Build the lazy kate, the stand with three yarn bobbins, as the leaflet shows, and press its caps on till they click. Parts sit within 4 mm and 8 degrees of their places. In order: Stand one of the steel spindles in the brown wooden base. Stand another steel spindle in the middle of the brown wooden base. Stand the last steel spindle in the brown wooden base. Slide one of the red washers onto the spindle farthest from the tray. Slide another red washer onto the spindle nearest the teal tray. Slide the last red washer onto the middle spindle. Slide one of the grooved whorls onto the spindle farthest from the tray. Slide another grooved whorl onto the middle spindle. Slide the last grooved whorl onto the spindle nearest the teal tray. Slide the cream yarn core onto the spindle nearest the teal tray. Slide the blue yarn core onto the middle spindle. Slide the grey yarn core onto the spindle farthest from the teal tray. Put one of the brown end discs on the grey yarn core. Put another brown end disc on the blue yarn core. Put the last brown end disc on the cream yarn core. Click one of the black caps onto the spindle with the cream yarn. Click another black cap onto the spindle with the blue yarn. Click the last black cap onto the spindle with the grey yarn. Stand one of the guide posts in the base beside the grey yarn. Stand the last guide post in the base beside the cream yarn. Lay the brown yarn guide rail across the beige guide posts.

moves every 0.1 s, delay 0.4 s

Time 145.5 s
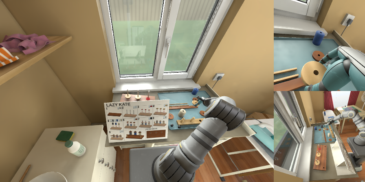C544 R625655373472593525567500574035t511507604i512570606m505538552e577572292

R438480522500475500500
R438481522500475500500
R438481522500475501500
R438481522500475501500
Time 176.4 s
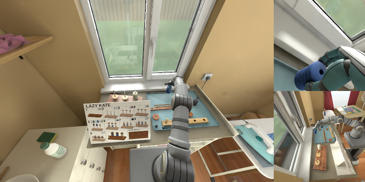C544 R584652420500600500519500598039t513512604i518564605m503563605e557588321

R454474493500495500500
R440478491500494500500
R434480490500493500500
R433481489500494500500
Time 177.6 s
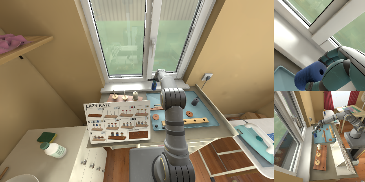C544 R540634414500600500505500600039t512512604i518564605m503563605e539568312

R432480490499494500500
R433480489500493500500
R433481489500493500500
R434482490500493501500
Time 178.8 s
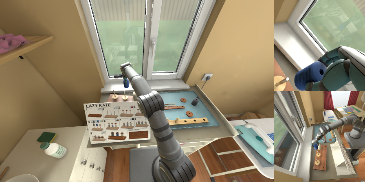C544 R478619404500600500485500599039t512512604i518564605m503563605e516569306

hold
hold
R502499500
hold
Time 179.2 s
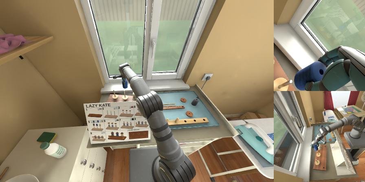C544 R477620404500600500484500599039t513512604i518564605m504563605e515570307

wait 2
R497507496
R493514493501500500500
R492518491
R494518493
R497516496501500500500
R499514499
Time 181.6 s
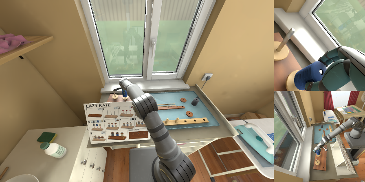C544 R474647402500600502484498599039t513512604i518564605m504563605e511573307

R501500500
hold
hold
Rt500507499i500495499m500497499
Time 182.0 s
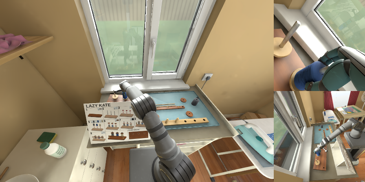C544 R474651401500600502484498599039t513512604i518564605m504563605e510575308

Rt501500500i500499500m500499500
Rt500499500i500501500m500501500
Rt500499500i500502500m500502500
Rt500499500i500503500m500503500
Rt500498500i500503500m500503500
Rt500494500i500506500m500507500
Rt500496500
Rt500498500
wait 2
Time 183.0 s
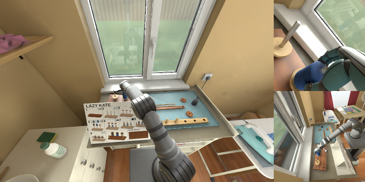C544 R474651402500600502484498599045t513509604i518567605m504567605e510575308

hold
R501488500
R501476500
R503458500
R507449499t499499500i500501500m500501500
R521452498500503500500
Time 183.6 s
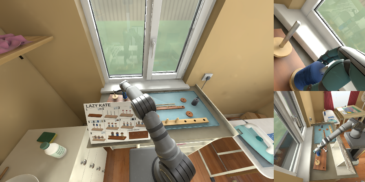C544 R474651402500600502484498599053t513506604i518572605m504572605e510575308

R537464497499506500500
R553481496499510500500
R563494496499511500500
R568502495500512500500
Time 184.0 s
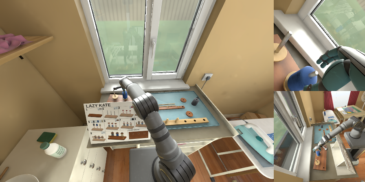C544 R475640402500600502484498599053t513506604i518572605m504572605e512571306

R570504495500512500500
R570505495500512500500
R570505495499512500500
R570505495499512500500
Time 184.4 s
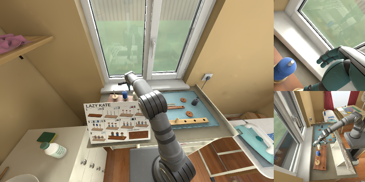C544 R489631400500600502493498600055t512505604i518572605m504573605e518564302

R570505495499512500500
R570505495500512500500
R570505495500512500500
R570505495500512500500
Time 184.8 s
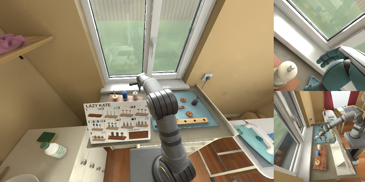C544 R512633399500600502507498600055t512505604i518572605m504573605e524559299

R570505495499512500500
R570505494499512500500
R570505494499512500500
R570505495500512500500
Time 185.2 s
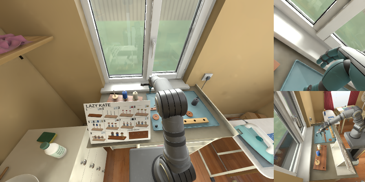C544 R535635397500600501521499598055t512505604i518572605m504573605e531557298

R570505495500512500500
R569505495500512500500
R569505495500512499500
R569505495500512499500
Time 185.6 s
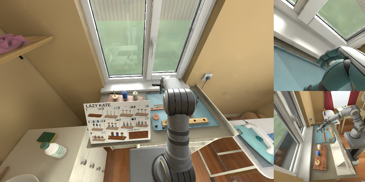C544 R558637395500600501534500594055t512505604i518572605m504573605e537557299

R570505495500512500500
R570505495500512500500
R570505494500512500500
R569505494500512500500
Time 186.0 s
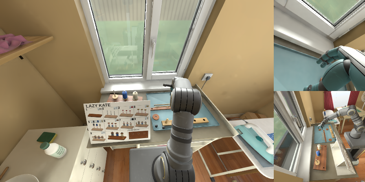C544 R581638394500600500547500588055t512505604i518572605m504573605e545560302

R569505495500512500500
R568505495500512500500
R565506495500512499500
R557510495500511499500
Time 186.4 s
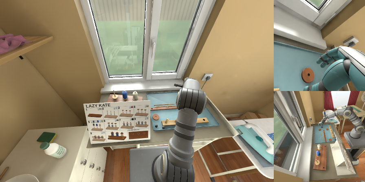C544 R604640392499600500558500581055t512505604i518572605m504573605e553565307

R547516496501509499500
R533523498
R519527499
R508521500500501500500
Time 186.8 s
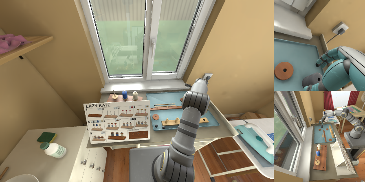C544 R627642390499600500569501572055t512505604i518572605m504573605e564574311

hold
hold
R500501500
hold
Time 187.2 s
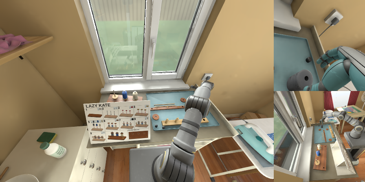C544 R640649389500600500575500567055t512505604i518572605m504573605e571583313

hold
R500505500
R499511500500500499500
R499518500
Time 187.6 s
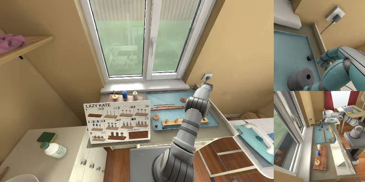C544 R640651389499600500575501566055t512505604i518572605m504573605e571585314

R499522500
R500523500
R500521500
R500514500
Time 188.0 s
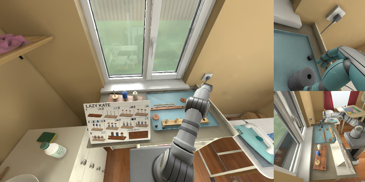C544 R641653389500600500575500566055t512505604i518572605m504573605e571585314

hold
hold
Rt500504500i500497500m500497500
Rt500506500i500495500m500495500
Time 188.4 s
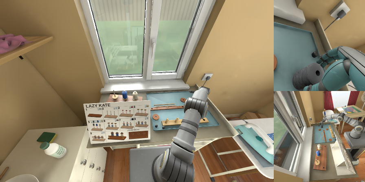C544 R640660389500600500575500566055t512505604i518572605m504573605e572588315

hold
Rt500505500i500495500m500495500
Rt500504500i500495500m500495500
Rt500504500i500495500m500495500
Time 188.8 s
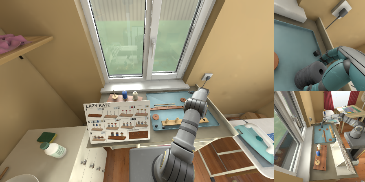C544 R640662389500600500575500566053t512507604i518571605m504572605e572589315

Rt500499500i499500500m500495500
Rt500501500i500499500m499500500
Rt501506499i500496499m500499499
Rt501513499i500492499m500498499
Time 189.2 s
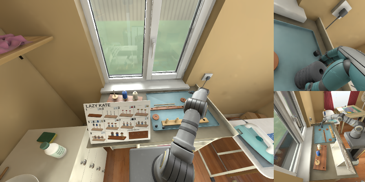C544 R640662389500600500575500566042t512511604i518566605m504566605e572589315

Rt501515498i499491499m500496499
hold
Rt501514498i499490498m500495499
hold
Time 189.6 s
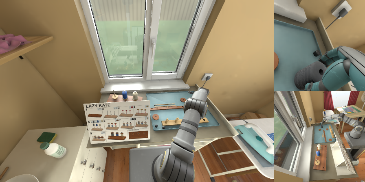C544 R640662389500600500575500566041t513512604i518565605m503565605e572589315

hold
hold
hold
R499500500
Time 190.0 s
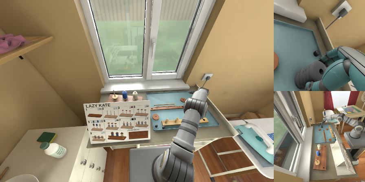C544 R640662389500600500575500566039t513513604i517564605m503564605e572589315

hold
hold
R499500500
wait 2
R499493500t500514498
R500487500
R500480500
R500477500
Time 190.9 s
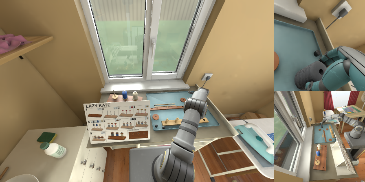C544 R640662389500600500575500566039t513513604i517564605m503564605e572589315

R500475500
R500477500
R500483500
hold
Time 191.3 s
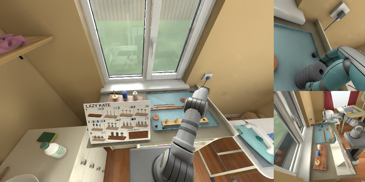C544 R640658389500600500575500566039t512513604i517564605m503564605e571587315

hold
hold
hold
B500504500
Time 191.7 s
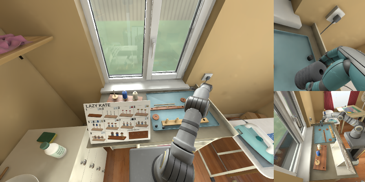C544 R640651389500600500575500566039t512513604i517564605m503564605e571584314

B500516500
B500532499
B500546498
B500553498
R499499499 B500552499
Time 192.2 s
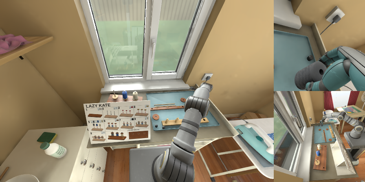C544 R639651389500600500575500566039t512513604i517564605m503564605e570584314

B500543499
B500529499
B500513499
hold
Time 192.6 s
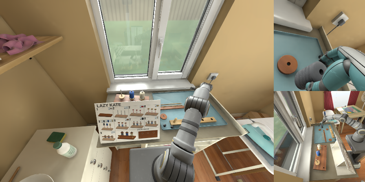C544 R640653388500600500575500566039t512513604i517564605m503564605e574586314

hold
hold
hold
hold
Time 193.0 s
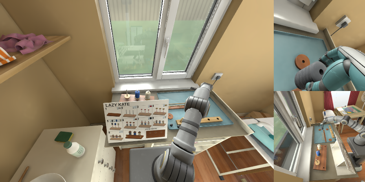C544 R638651392501600500574500567039t512513604i517564605m503564605e570584316

hold
R496488500
R490478501500499500500
R475474503500495500500
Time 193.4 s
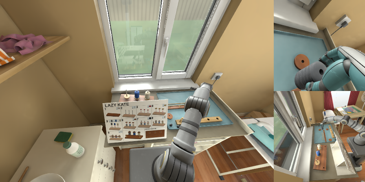C544 R637651392500600500574500567039t512513604i517564605m503564605e568584316

R458479505500491500500
R443483507500488500500
R434484508500486500500
R431484509500486500500
R429485509499485501500
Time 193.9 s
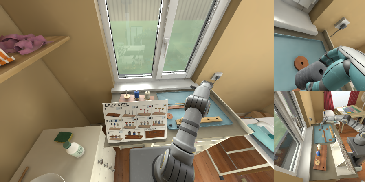C544 R634646392500600500573500568039t512513604i517564605m503564605e566580315

R429485509499485501500
R429485508499485501500
R430484508500486500500
R430484508500486500500
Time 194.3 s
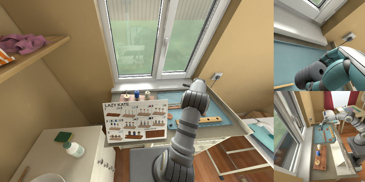C544 R614641395501600501562499578039t512513604i517564605m503564605e557569311

R430484509500486500500
R430485509499485501500
R430485509499485501500
R430485509500485501500
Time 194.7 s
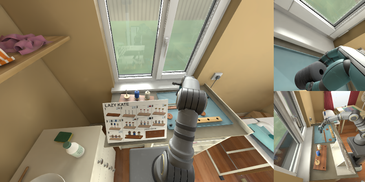C544 R590636397500600500548500588039t512513604i517564605m503564605e548562307

R429485509500486500500
R429484508500486500500
R430484508500486500500
R430484508500485501500
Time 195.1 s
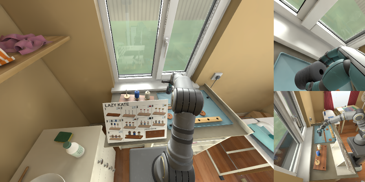C544 R567631400500600500533500594039t512513604i517564605m503564605e541559303

R430485509500485501500
R430485509500486501500
R430485509500486500500
R430484509500486500500
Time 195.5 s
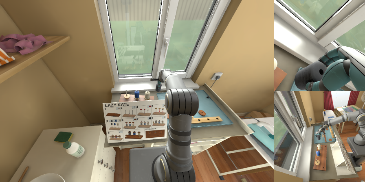C544 R543626403501600500517500599039t512513604i517564605m503564605e536557301

R430485508500485500500
R431484508500485501500
R432485508500486501500
R436486508500487501500
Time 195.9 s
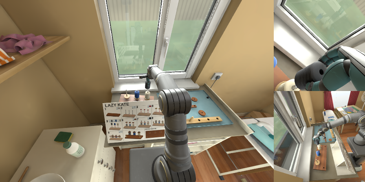C544 R520621405500600500500500600039t512513604i517564605m503564605e531559303

R443493507500488500500
R454501506500489500500
R469513504
R481522502501496501500
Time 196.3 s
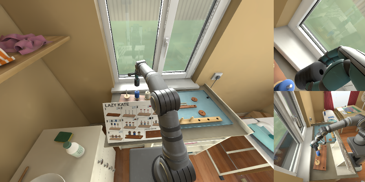C544 R496615408500600500484500599039t512513604i517564605m503564605e525564307

R492520501
hold
hold
hold
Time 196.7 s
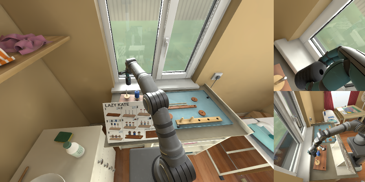C544 R479615410501600499471501596039t512513604i517564605m503564605e519572313

hold
hold
hold
hold
